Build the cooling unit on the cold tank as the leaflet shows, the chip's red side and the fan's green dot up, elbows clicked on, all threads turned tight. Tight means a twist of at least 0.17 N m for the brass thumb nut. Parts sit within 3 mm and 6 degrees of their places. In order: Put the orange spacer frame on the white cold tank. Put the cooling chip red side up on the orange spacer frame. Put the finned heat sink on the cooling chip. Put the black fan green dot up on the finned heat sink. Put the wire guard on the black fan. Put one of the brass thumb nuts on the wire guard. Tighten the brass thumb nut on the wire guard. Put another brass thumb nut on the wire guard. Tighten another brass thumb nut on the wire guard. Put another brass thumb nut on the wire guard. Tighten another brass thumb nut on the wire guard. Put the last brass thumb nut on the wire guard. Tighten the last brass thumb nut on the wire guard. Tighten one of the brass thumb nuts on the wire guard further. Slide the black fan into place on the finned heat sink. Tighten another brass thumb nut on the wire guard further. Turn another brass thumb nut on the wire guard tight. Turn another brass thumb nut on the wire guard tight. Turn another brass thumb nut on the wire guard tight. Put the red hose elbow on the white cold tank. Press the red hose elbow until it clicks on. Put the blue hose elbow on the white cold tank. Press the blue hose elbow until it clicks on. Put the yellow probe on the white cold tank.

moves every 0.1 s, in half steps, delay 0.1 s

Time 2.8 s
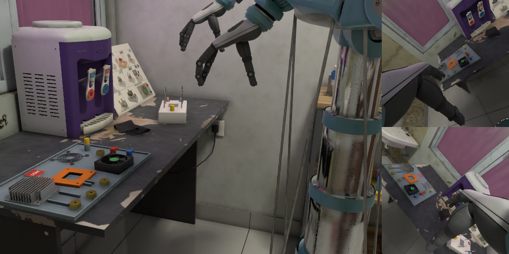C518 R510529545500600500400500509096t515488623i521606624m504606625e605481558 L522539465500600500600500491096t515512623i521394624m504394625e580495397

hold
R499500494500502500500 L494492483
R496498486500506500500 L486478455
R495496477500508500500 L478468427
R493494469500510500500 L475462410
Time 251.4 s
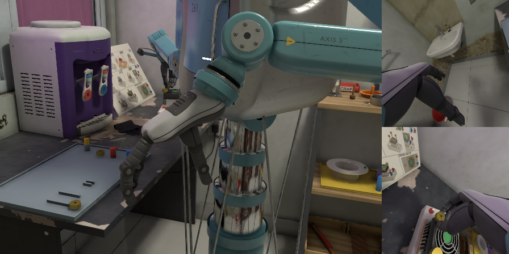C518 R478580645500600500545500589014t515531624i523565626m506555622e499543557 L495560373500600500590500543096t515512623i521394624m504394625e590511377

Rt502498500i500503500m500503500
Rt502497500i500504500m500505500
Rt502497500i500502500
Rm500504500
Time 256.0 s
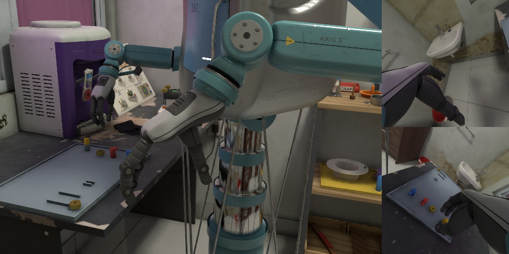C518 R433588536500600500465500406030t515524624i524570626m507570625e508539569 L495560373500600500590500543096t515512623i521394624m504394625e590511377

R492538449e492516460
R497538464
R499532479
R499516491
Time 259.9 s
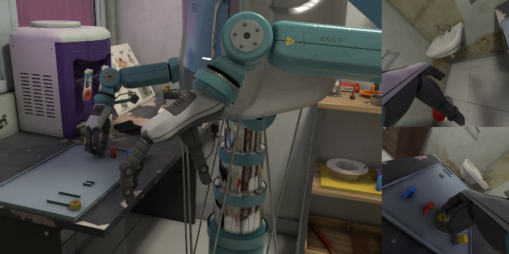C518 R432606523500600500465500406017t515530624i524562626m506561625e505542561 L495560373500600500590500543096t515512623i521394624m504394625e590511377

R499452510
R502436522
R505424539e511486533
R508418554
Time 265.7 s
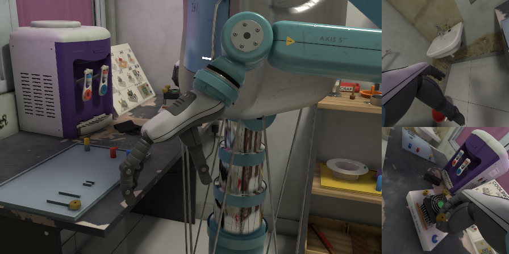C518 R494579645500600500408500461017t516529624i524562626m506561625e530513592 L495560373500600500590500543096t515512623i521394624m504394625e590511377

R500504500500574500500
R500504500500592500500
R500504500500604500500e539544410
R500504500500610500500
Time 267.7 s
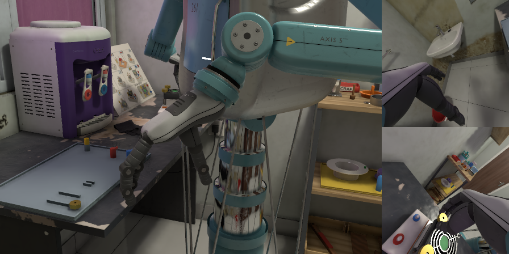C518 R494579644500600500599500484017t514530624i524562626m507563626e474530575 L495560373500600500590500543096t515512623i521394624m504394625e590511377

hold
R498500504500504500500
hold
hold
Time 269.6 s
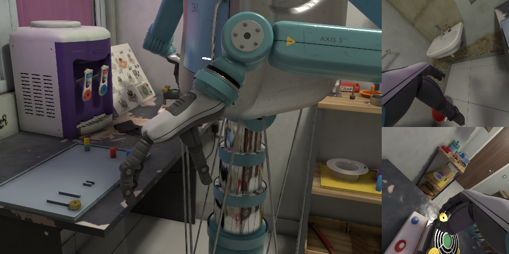C518 R494579644500600500597500476020t516529625i524564626m507564626e473528577 L495560373500600500590500543096t515512623i521394624m504394625e590511377

R500500500501406502500i500503500m500502499
R499500498500396500500
R499502498500394500500
R500502500500392500500i500502500e589536438
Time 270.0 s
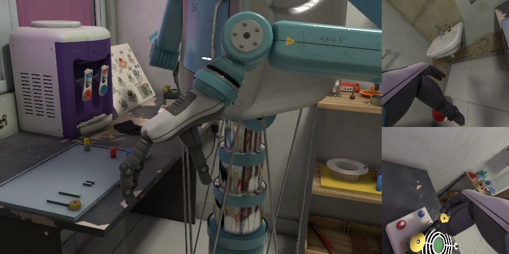C518 R494579645500600500592500539026t516526625i524567626m507567625e481539562 L495560373500600500590500543096t515512623i521394624m504394625e590511377

R502500499500392500500i500501499
R502500499500392500500t499500500i500500499
R501502502500392500500
R501502502498392501500
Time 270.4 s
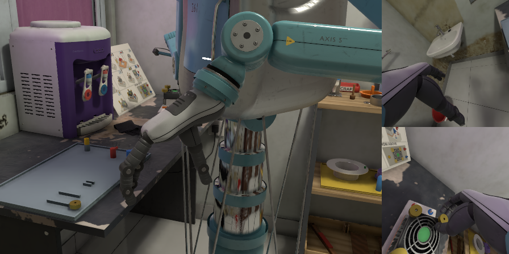C518 R494579645500600500536500593027t516526625i524568626m507568625e501545552 L495560373500600500590500543096t515512623i521394624m504394625e590511377

R503500501499394503500
R503500501499394503500
R504500502498392501500
R505500504498392501500t500501500e572440571
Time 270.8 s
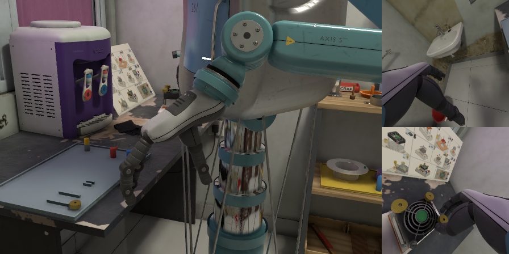C518 R493579644501600500459500591027t515525625i524568625m507568625e527539555 L495560373500600500590500543096t515512623i521394624m504394625e590511377

R503500505499392503500
R500500504497392502500
R500498504498392501500t499502499e483446598
R501498502498392501500
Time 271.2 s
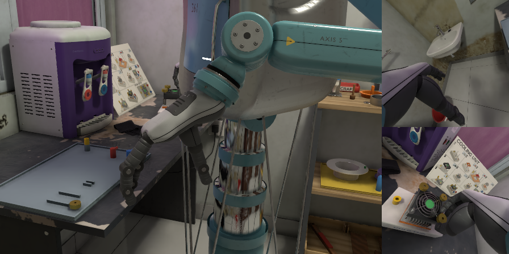C518 R494580645501600500406501534027t516525625i524568625m507568625e537526572 L495560373500600500590500543096t515512623i521394624m504394625e590511377

R498500501498392501500
R498498501500396500500
R500498500500410500500
R503498501500430500500t500500501
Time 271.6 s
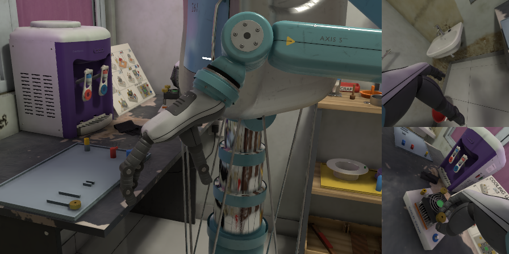C518 R494580645500600500410500457026t515527624i524568625m507568625e526514593 L495560373500600500590500543096t515512623i521394624m504394625e590511377

R501498502500460500500
hold
hold
hold
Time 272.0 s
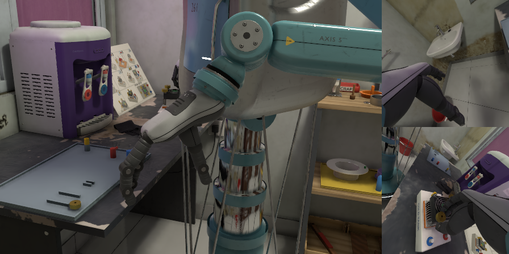C518 R494579645499600500429499430026t515527625i524568625m507568625e516508600 L495560373500600500590500543096t515512623i521394624m504394625e590511377

R501500497t500504500i500497500m500497500
R500500496499504498500t500506499i500495500m500495500
R501500494500510500500
R501500497500516500500t500501500i499495500m500495500
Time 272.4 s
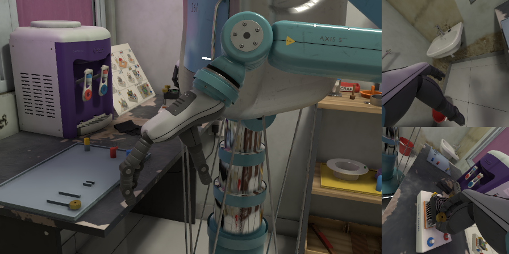C518 R494579645500600500428500431021t515529625i524566625m507565625e517508600 L495560373500600500590500543096t515512623i521394624m504394625e590511377

R501502497500530500500t501506498i499499499m500500499
R500502500500548500500t503511497i499497498m500498498
R500502500500572500500t503516495i499496498m500497498
R499500498500592500500t504514496
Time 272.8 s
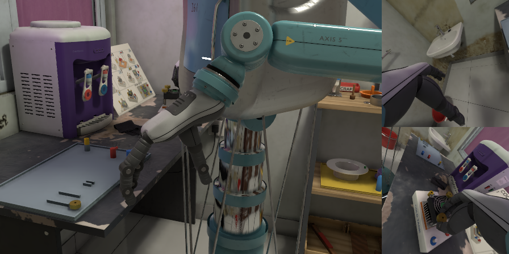C518 R494579644500600500414500448019t513530624i524564625m507563625e524513594 L495560373500600500590500543096t515512623i521394624m504394625e590511377

R498500497501606502500i499495499
R498500497501612502500e543560394
R498500497501612502500
R496500498501612502500e500554406
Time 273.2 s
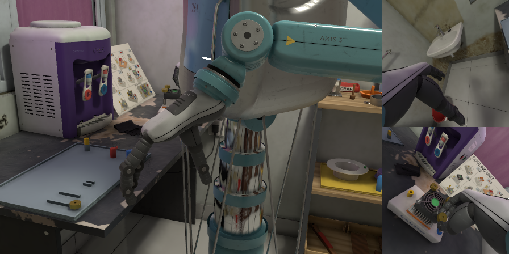C518 R495579644501600500402501520017t513531624i524564625m507562624e537524576 L495560373500600500590500543096t515512623i521394624m504394625e590511377

R494500499501612502500e470560413
R493498500501612502500e409576418
R493498500501612502500e367576429
R494500499500614500500
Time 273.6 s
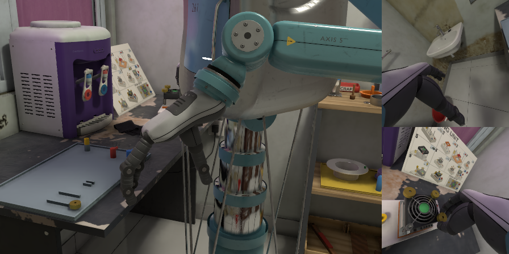C518 R495579644500600500447500585017t513531624i524564625m507562624e530537557 L495560373500600500590500543096t515512623i521394624m504394625e590511377

R496500500499614498500
R496500500501614497500
R496498500501614497500
R496498500501614497500t506513497
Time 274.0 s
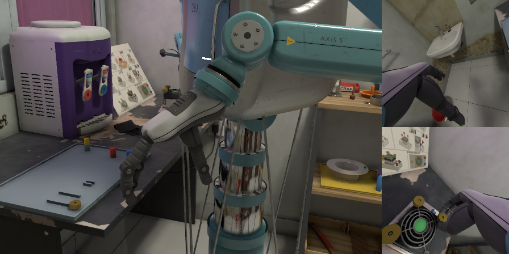C518 R495580644499600500528501596017t513531624i524564625m507563624e501545550 L495560373500600500590500543096t515512623i521394624m504394625e590511377

R497498502499612498500
R497498502499612498500
R498498504501612497500
R498498504501614497500
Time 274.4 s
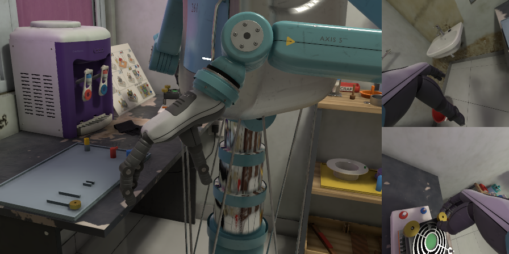C518 R494580643499600500589501545017t514532624i524565625m507563624e477539559 L495560373500600500590500543096t515512623i521394624m504394625e590511377

R500498504499614498500
R502498503499610498500
R502498503499594498500
R502496503500572500500
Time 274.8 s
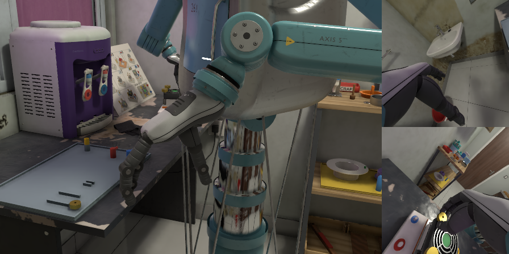C518 R494580644500600500593500464017t514531624i524564625m507562624e469525580 L495560373500600500590500543096t515512623i521394624m504394625e590511377

R501496502500540500500
hold
hold
hold
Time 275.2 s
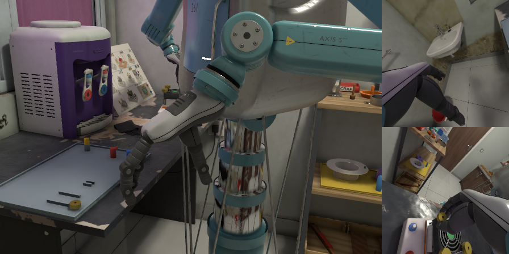C518 R494580644500600500576500435017t514531624i524564625m507562624e472518589 L495560373500600500590500543096t515512623i521394624m504394625e590511377

R504498502t502507498i500497499m500498499
R505498504500494500500t499500500i500499500m500499500
R505498504500486500500t500499500i500501500m500501500
R502498503500474500500t501499500i500502500m500502500
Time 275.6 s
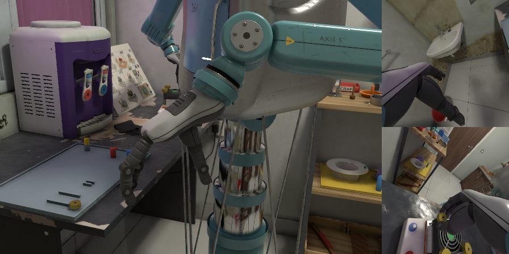C518 R494580644500600500578500437019t513529625i524564625m507563625e472518589 L495560373500600500590500543096t515512623i521394624m504394625e590511377

R501498502500448500500t502499500i500503500m500503500
R501500502500424500500t501499500
R498500501500408500500i500501500m500502500
R497500499500398500500m500501500
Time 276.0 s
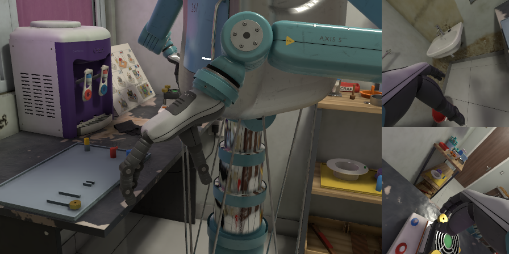C518 R495579644500600500597500476024t514527625i524567625m507566625e470525579 L495560373500600500590500543096t515512623i521394624m504394625e590511377

R499500498500394500500t500500499i500499500m500500499
R500500500500394500500t500499500m500499500e552556416
R500498500502396499500t501499500i500500501m500501500
R500500500502396499500i500501500m500501501
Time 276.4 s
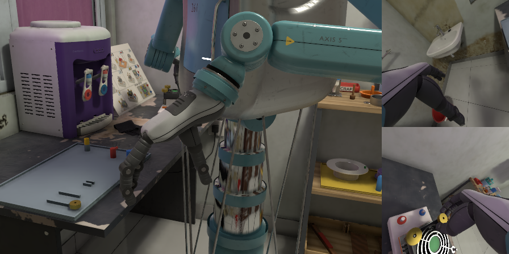C518 R494579644500600500586500551024t514527624i524566625m507566624e476538561 L495560373500600500590500543096t515512623i521394624m504394625e590511377

R503500501500396500500
R503500501500394500500e614518472
R501500502500394500500
R501500502498396501500
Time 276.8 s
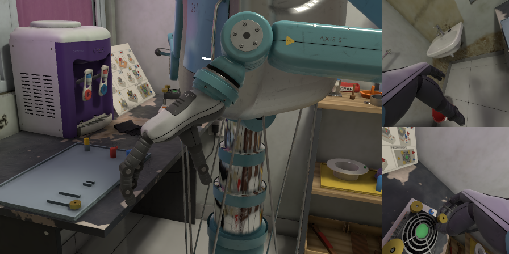C518 R494579644501600500525499597026t515526625i524567625m507567625e495545550 L495560373500600500590500543096t515512623i521394624m504394625e590511377

R503500501499396503500
R504500502499394503500
R504500502498394501500e597456555
R502498503498396501500
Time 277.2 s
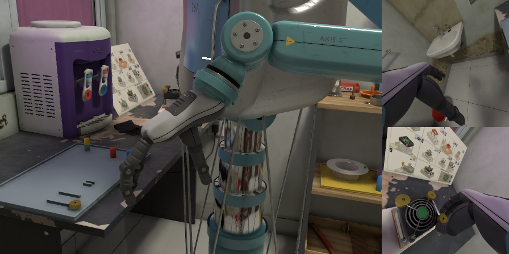C518 R494579644501600501450500587026t515526625i524567625m507567625e522541554 L495560373500600500590500543096t515512623i521394624m504394625e590511377

R500498504498396504500e548448581
R502498503497396502500
R502498503498394501500
R501498502500394500500
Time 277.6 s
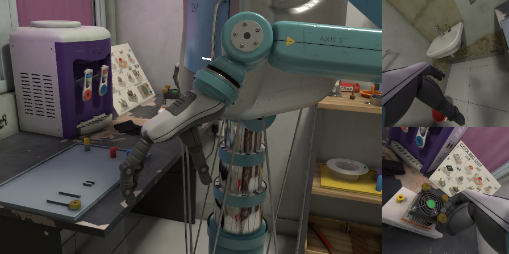C518 R494579644501600500404501527026t515526625i524567625m507567625e533530570 L495560373500600500590500543096t515512623i521394624m504394625e590511377

R499498503500394500500
R499498503500398500500
R498496501498412501500
R500498500498432501500
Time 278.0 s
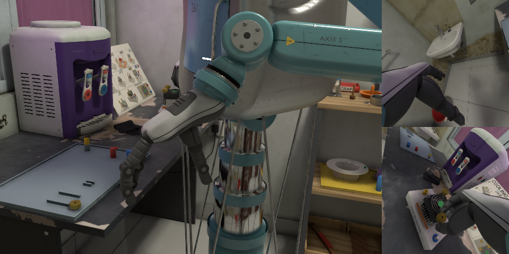C518 R494579645500600500411500454026t515526625i524567625m507567625e527516590 L495560373500600500590500543096t515512623i521394624m504394625e590511377

R502500499500462500500
hold
hold
hold
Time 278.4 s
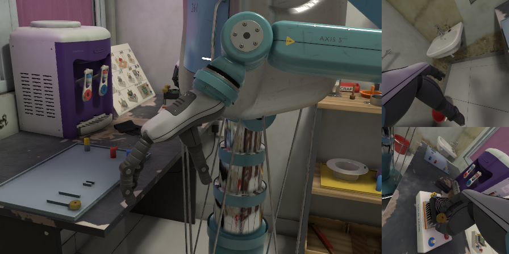C518 R494579644500600500425499434026t515526625i524567625m507567625e519510598 L495560373500600500590500543096t515512623i521394624m504394625e590511377

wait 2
R498500501500502500500t500506500i500496500m500495500
R497500499500504500500
R497500499500508500500t500506500i500496500m500495500
R499500498500514500500t500502499i499500500m499500500
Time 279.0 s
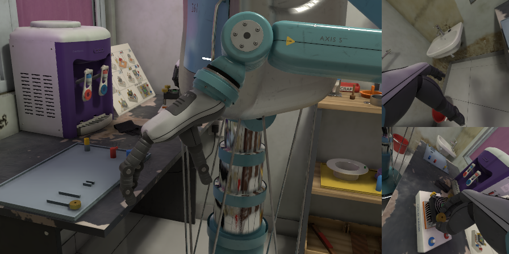C518 R494579645500600500424500435020t515529625i524565625m507564625e519511598 L495560373500600500590500543096t515512623i521394624m504394625e590511377

R500500500500530500500t501507498i499498499m500499499
R500500500500548500500t502512496i499496498m500497498
R499502498500572500500t502515496i499494498m500495498e546552434
R499502498500592500500t502513496
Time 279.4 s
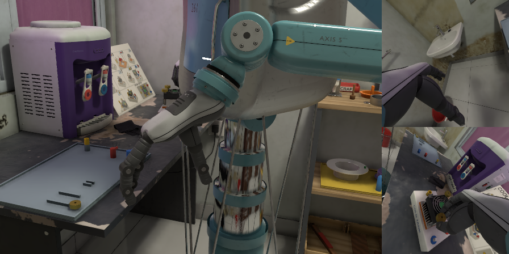C518 R494579645500600500412500453018t514530624i524565625m506562625e525515593 L495560373500600500590500543096t515512623i521394624m504394625e590511377

R499500498501602502500
R497500499501604502500
R496500498501604502500t504513497e508554406
R496500498500604500500
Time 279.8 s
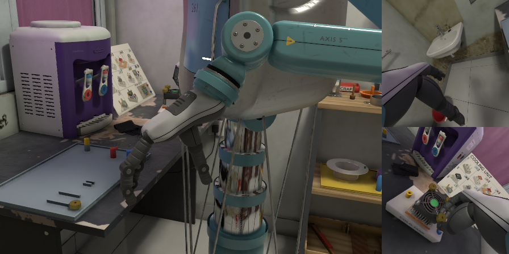C518 R495579645500600500403501522017t513530624i523564625m506562624e534527574 L495560373500600500590500543096t515512623i521394624m504394625e590511377

R494500499500604500500e465552421
R494502499501602502500
R494500499503602501500e418550443
R494500501502604499500
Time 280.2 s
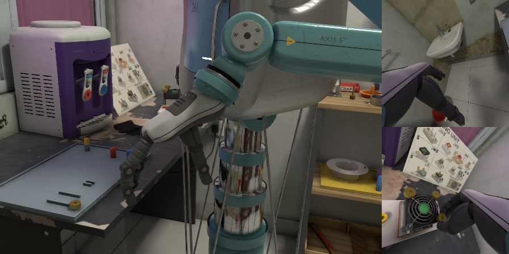C518 R495579644500600499445500583017t513530624i523563625m506562624e528538557 L495560373500600500590500543096t515512623i521394624m504394625e590511377

R494500501500604500500
R494500501500604500500
R494500501499604498500
R494500501501604497500
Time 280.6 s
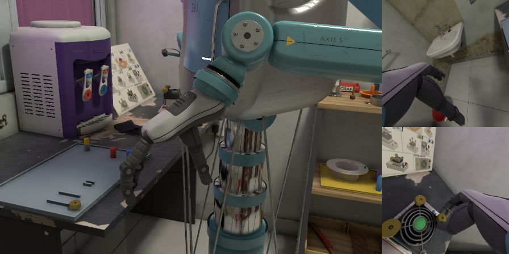C518 R495579644499600500518500598017t513530624i523563625m506562625e505545550 L495560373500600500590500543096t515512623i521394624m504394625e590511377

R494500501501604497500
R495500503499602498500
R497500502499602498500
R498500504499604498500t505513496m500495498
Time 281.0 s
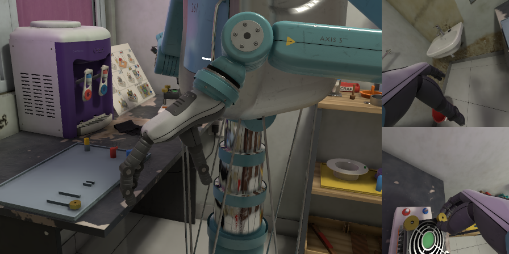C518 R494579644499600500581501559017t513531624i523564625m506562625e481541557 L495560373500600500590500543096t515512623i521394624m504394625e590511377

R498500504499604498500
R498500504499604498500
R499500503499602498500
R500500504499600498500
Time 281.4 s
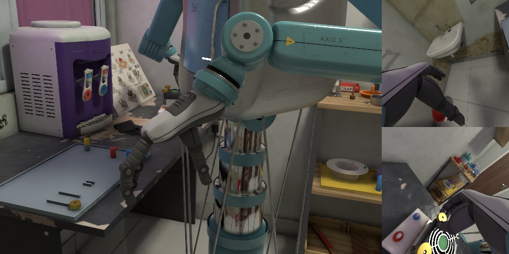C518 R494579644500600500599500486017t514531624i523564625m506562624e470529574 L495560373500600500590500543096t515512623i521394624m504394625e590511377

R500500504500586500500
R499498503500566500500
R499498503498538501500
hold
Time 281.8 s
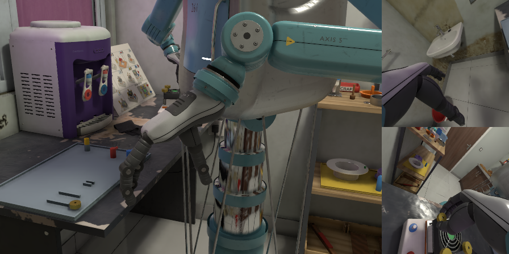C518 R494579644500600501572500431017t514531624i523564625m506562624e473516591 L495560373500600500590500543096t515512623i521394624m504394625e590511377

hold
hold
R501500502500496500500t502507498i500497499m500498499
R501498502500494500500t499500500i500499500m500499500
